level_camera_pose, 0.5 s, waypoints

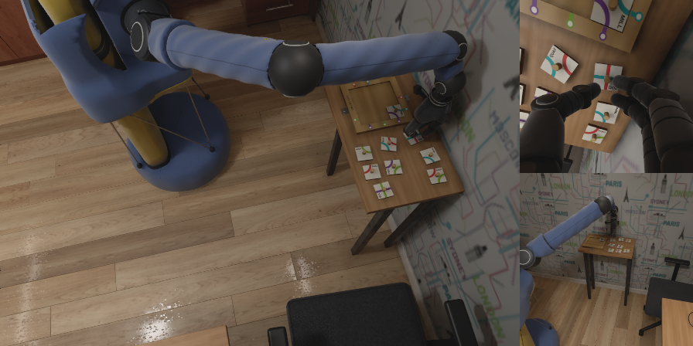R 460 1157 652, 0 100 0, 89 0 46, 16, tips 0 -20 176, 15 19 178, -15 18 178. Base. Camera 1994, -5 91 41, 100 5 0
R615789413500600500589500546016t500500500i500500500m500500500 B500500500

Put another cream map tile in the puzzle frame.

R615795413500600500589500546008t500504500i500495500m500496500
